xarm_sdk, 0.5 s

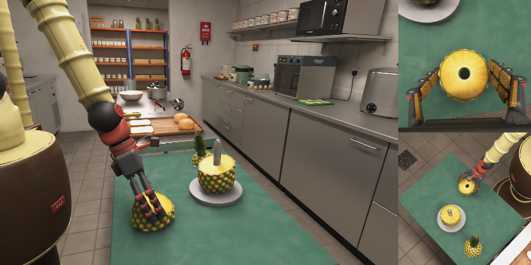R 526 -37 888, 42 -1 -91, 35 -92 17, 106. Camera 694 -578 1299, -9 94 -33, 99 10 2
arm.set_servo_cartesian([526.5, -37.2, 888.3, 169.5, -22.9, 24.6])
arm.set_gripper_position(681)

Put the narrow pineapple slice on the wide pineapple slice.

arm.set_servo_cartesian([549.4, -15.9, 972.3, 169.0, -25.6, 19.5])
arm.set_gripper_position(646)
